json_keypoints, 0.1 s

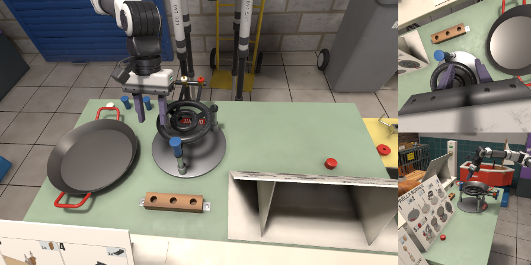R 781 -152 203, 36 -6 -93, -15 -99 0, 46. Base. Camera 1148 4 616, -61 -7 -79, -3 100 -7
{"arm": {"points": [738.0, -145.5, 314.3, 786.5, -119.3, 202.7, 776.4, -184.9, 202.6]}, "base": [0.0, 0.0, 0.000]}

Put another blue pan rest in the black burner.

{"arm": {"points": [698.9, -184.2, 303.2, 746.1, -158.5, 190.9, 734.2, -223.8, 190.6]}, "base": [0.0, 0.1, 0.000]}
